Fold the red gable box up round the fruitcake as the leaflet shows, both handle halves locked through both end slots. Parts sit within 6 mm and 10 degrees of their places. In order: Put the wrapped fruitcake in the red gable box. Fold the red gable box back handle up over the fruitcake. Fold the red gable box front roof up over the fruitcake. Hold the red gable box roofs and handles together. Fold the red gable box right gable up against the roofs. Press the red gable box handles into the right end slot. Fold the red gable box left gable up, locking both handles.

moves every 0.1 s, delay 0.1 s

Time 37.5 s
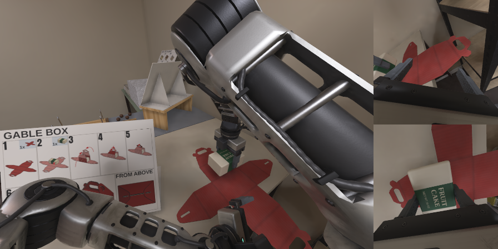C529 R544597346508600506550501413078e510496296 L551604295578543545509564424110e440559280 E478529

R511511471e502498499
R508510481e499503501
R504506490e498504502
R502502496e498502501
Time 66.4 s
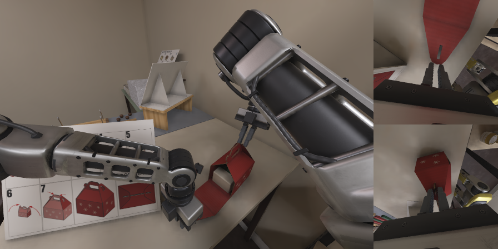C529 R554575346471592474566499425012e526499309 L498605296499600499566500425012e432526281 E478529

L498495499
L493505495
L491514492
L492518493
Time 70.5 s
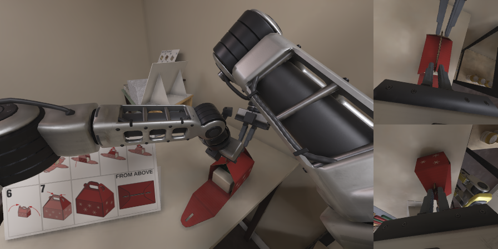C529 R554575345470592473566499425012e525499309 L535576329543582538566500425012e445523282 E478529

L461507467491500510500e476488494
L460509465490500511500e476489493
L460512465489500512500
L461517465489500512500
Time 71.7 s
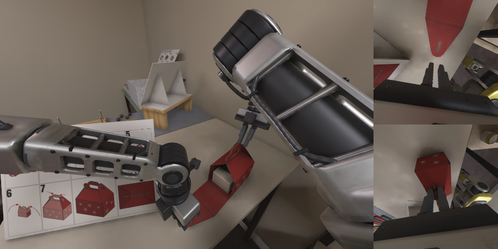C529 R554575345470592473566499425012e526499309 L496601294502600502566500425012e428523279 E478529

hold
L500500500
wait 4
L499511500
L498521500
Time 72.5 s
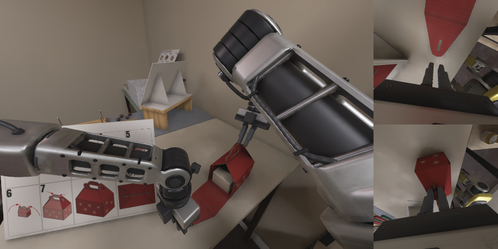C529 R554575345470592473566499425012e526499309 L496603294500600500566500425012e429524280 E478529

L499521500
L500514501
L500507500
L500502500
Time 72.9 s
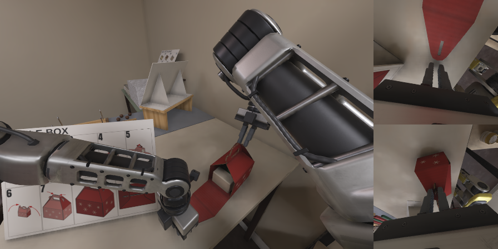C529 R554575345470592473566499425012e526499309 L495611294500600500566500425012e430529281 E478529

hold
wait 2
L500500500500500500540
L500500500500500500540
L500500501500500500530
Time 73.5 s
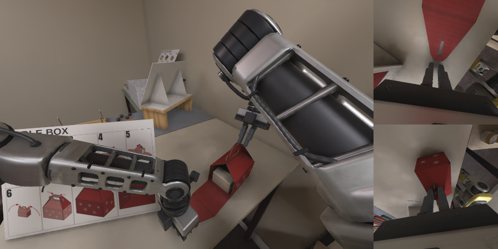C529 R554575345470592473566499425012e526499309 L495611294500600500566500425024e430529281 E478529

hold
L501499501
L503499501
L506500504
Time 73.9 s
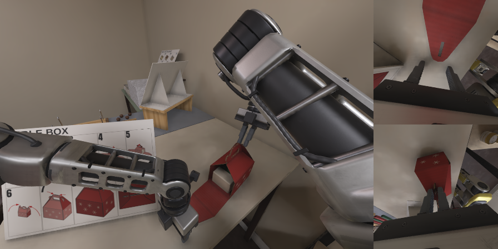C529 R554575345470592473566499425012e526499309 L495611294500600500566500425054e430529281 E478529

L509501508e512501503
L511501510e512501503
L509501508e509501502
L506501505
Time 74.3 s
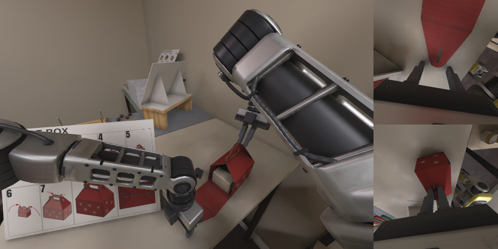C529 R554575345470592473566499425012e526499309 L499612297500600500566500425054e434530282 E478529

hold
hold
L500500500500500500493
hold
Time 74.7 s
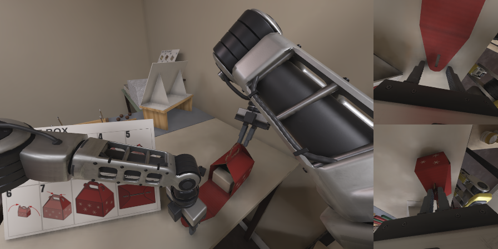C529 R554575345470592473566499425012e526499309 L500612298500600500566500425054e435530282 E478529

L500500500500500500491
hold
hold
hold
L500497500
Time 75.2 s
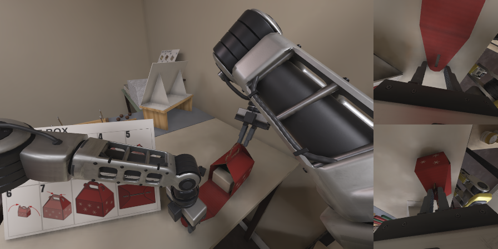C529 R554575345470592473566499425012e526499309 L500612298500600500566500425043e436530282 E478529

L500494500
L500490501
L501487501
L502483502
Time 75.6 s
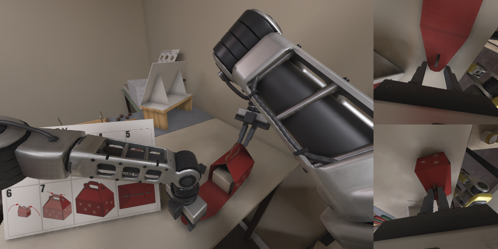C529 R554575346470592473566499425012e526499309 L500608299500600500566500425043e435529282 E478529

L503480503
L505478504
L507478506
L508479507
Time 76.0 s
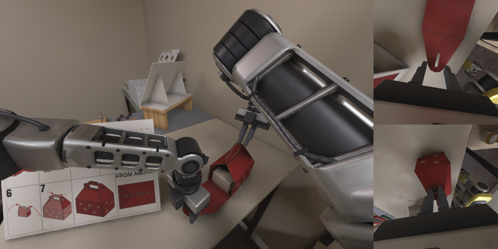C529 R554575346471592473566499425012e526499309 L502600300500600500566500425043e435525281 E478529

L508481507e507489499
L508484507
L507488507500500499514
L505492505
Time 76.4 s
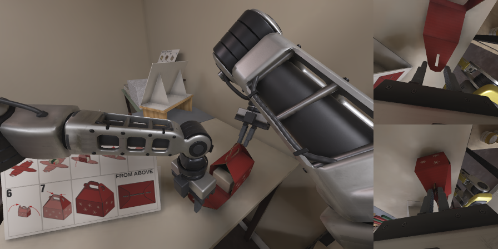C529 R554575346471592473566499425012e526499309 L505592303500600500566500425043e438521281 E478529

L502496502
hold
hold
L496498496
L491497492500500500494
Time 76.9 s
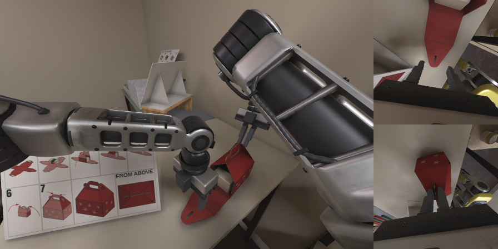C529 R554575345470592473566499425012e526499309 L506590304500600500566499425056e439521281 E478529

L485498488
L482501484500500500486
L481504483
L483507485500500501477e484497495
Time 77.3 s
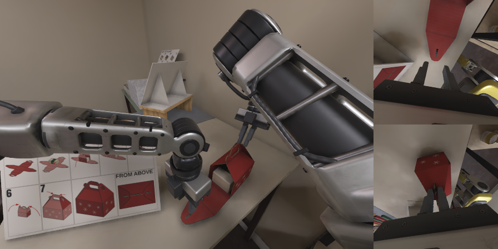C529 R554575345470592473566499425012e526499309 L500590299501600500566500425036e432519280 E478529

L488508489e490499497
L492508493e493500498
hold
hold
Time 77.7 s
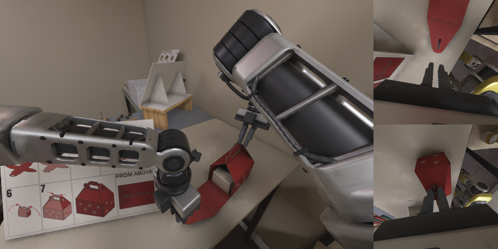C529 R554575346470592473566499425012e526499309 L495593294500600500566500425013e427519278 E478529

L500500500
hold
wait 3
L500508500503500496500
L500517500507500492500
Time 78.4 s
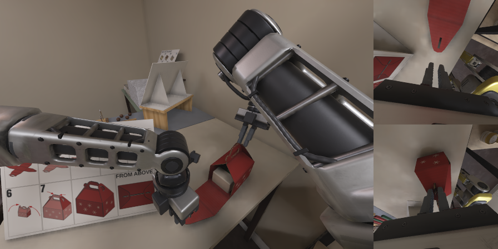C529 R554575345470592473566499425012e526499309 L495593294500600501566500425013e427519278 E478529

L499524500509500489500
L500527501511500488500
L502526502511500488500
L504522503510500489500
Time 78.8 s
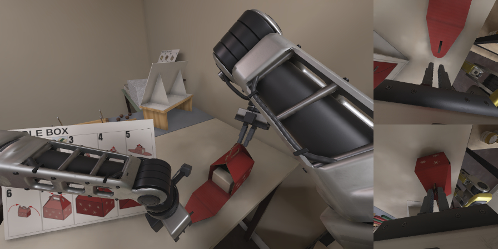C529 R554575345471592473566499425012e526499309 L495604294516598515566500425013e419525276 E478529

L505517504508500491500
L505511504505500493500
L503505503
L501502501501500499500
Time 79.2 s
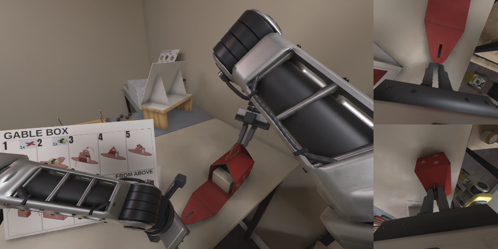C529 R554575345470592473566499425012e526499309 L497610295528593524566500425013e415532275 E478529

L501500500
hold
hold
hold
L502500502
